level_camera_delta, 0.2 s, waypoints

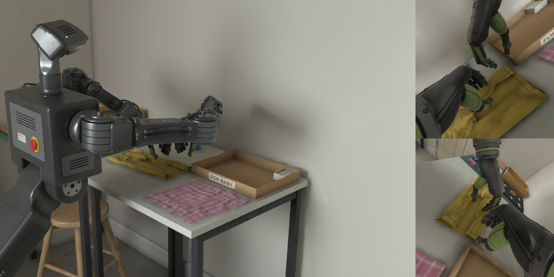R -75 671 1887, -3 100 0, -78 -3 62, 36, tips 15 22 125, 21 73 126, 4 73 125, -12 73 122, -28 75 110. L -170 693 1914, 13 99 4, -78 13 -61, 35, tips 15 -23 124, 21 -72 126, 4 -73 125, -12 -72 122, -27 -75 109. Base. Camera 753, 1 31 95, 100 -2 0

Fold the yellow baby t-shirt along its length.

R499502502500500500501t500500500i500500500m500500500r500500500l500500500 L504496489500514501493t500495499i500505499m500503499r500500500l500501500 B500500500
